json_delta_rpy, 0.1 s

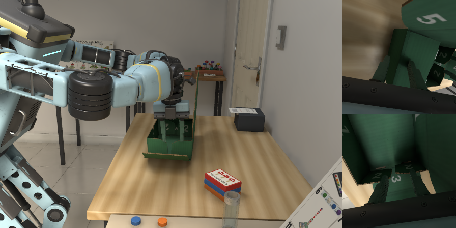R 573 -126 79, 7 -1 -100, 99 -12 8, 46. L 596 94 87, 15 -43 -89, -10 -90 42, 39. Base. Camera 527 -1040 437, 4 96 -29, 100 -3 2

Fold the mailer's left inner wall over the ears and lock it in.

{"right": {"grip": 0.43}, "left": {"position": {"x": 0.2, "y": -5.1, "z": -6.5}, "rotation": {"roll": 3.1, "pitch": -4.6, "yaw": 1.3}}}
